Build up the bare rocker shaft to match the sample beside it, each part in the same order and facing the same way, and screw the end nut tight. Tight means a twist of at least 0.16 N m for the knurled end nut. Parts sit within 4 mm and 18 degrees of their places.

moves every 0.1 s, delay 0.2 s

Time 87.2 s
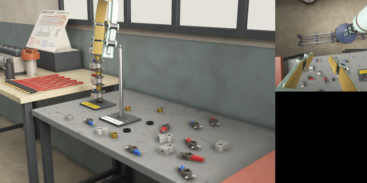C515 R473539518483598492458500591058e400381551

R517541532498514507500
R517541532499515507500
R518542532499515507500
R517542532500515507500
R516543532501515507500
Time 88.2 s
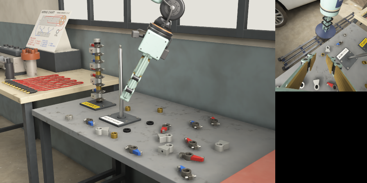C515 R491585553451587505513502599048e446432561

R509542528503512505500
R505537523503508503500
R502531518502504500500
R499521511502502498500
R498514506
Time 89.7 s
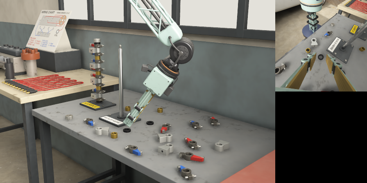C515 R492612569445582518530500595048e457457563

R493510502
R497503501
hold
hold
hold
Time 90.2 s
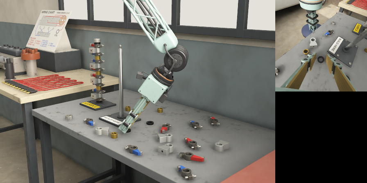C515 R488619570445582518530500595048e458459564

R500500500500500500475
hold
hold
hold
hold
hold
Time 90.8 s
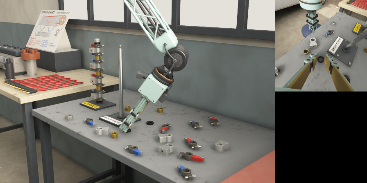C515 R488618570446582518530500595030e458459564

R500499500500500500490
R500494500
R500486500
R500475500
R500466500
R500455500
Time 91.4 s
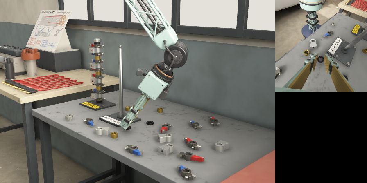C515 R488613570446582518530500595030e456454564

R500448501
R500445502
R499445502
R499445502
R500445503
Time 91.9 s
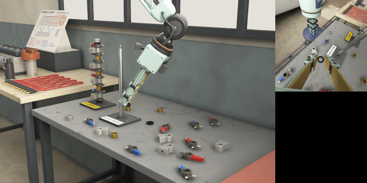C515 R488588571447583517531500595030e449438565

R500445504
R499445505
R498445508
R498446511
R498447515
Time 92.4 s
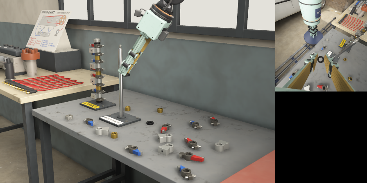C515 R487555574447583517531500595030e437416568

R497450520
R494456529
R492465538
R492479544
R492493546
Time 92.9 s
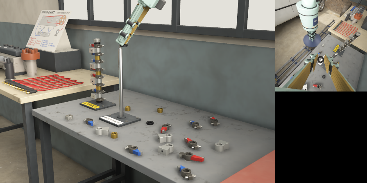C515 R484530587447583517530500595030e427402576

R493505539
R495511529
R497511518
R498508510
R499504505501501500500
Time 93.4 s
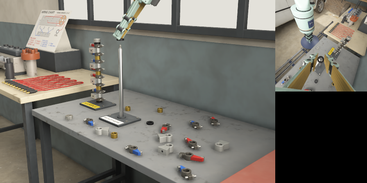C515 R481531604445582516530501596030e426401585

hold
R501500500
hold
R500501500
R500504500
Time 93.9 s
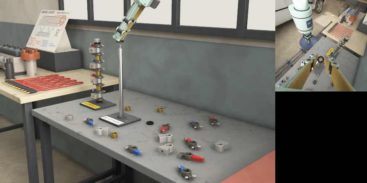C515 R481532606445582518531500595030e426402586

R501508499
R501511499
R500513500
R500513500
R500515500
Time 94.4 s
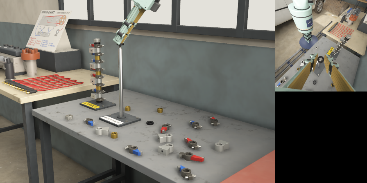C515 R481537606445582518530500595030e428404586

R500521500
R500528500
R500537500
R500543500
R501547500
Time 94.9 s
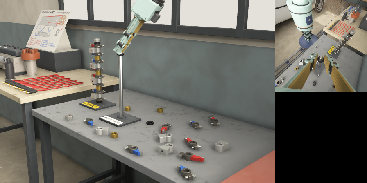C515 R481550606444581518530500595030e434411587

R500547500
R500547500
R500546500
R500547500
R500547500
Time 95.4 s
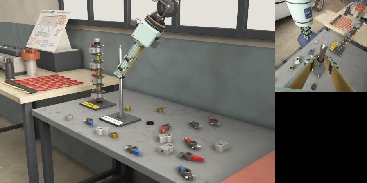C515 R481574606444581518530500595030e442423587

R500546500
R500546500
R500546500
R500544500
R501535500
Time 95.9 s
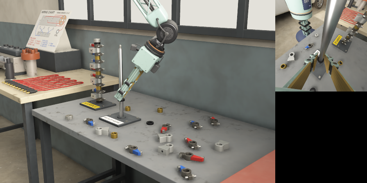C515 R481602606444581518530500595030e453443587

R500525500
R500515500
R500508500
R500503500
hold
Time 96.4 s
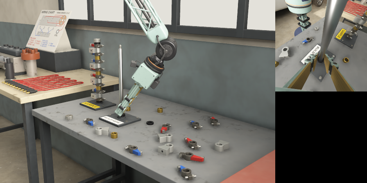C515 R481614606445581518531500595030e456451588

hold
R500500500500500500518
hold
hold
hold
hold
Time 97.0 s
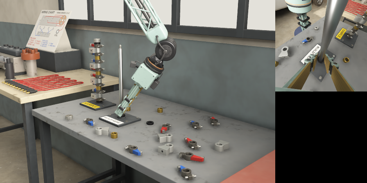C515 R481614606445582518530500595036e456451588

hold
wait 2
R502494500
R504488499
R508483497
R514482495500500500497
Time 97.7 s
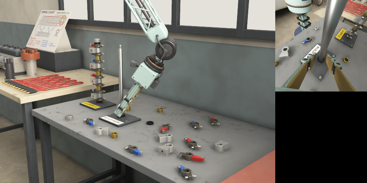C515 R482612606445582518531500595048e455450588

R525482491
R534485486500501500500
R538491476500506501500
R537495467500511501500
R535498460501517500500
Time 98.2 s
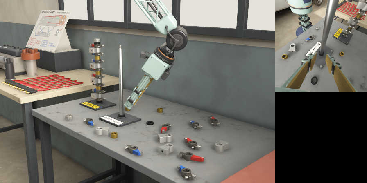C515 R496603599446582519534501594045e456452582

R532498457501522499500
R530498453501524499500
R528498453500524499500
R528498453500524499500
R528498453501524499500
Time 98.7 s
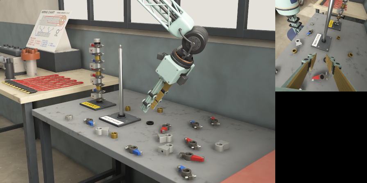C515 R512602579455582536563501578045e458459563

R527499452501524499500
R527500453500524499500
R527499453500525498500
R527501452500525498500
R527502452500524498500
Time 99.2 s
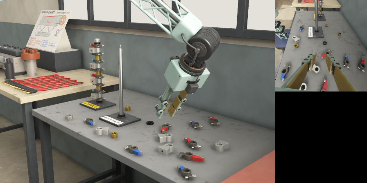C515 R529600552476582553592501540045e454466535

R528504453500523499500
R528507456499522499500
R526510461499519498500
R521514473500512498500
R516518483500506498500
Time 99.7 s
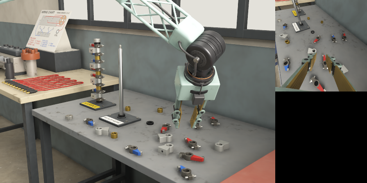C515 R542602529496582557600502504045e451472521

R510517494
R505511500
R501506502
hold
hold
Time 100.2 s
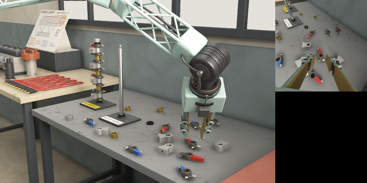C515 R548609524501582558600501497045e452483516

R500504503
R501510507
R501517512500499500500
R500521514500498500500
R500517511
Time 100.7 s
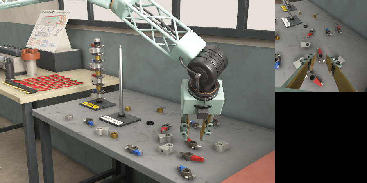C515 R548612526502582558600500497045e452483517

R500510507
R500504503
hold
hold
hold
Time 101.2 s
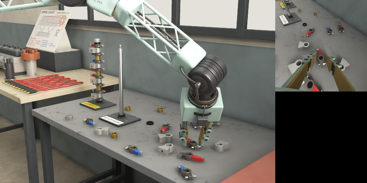C515 R548618530501582558600500498045e454488520

R500500501499500500476
hold
hold
R500501499
hold
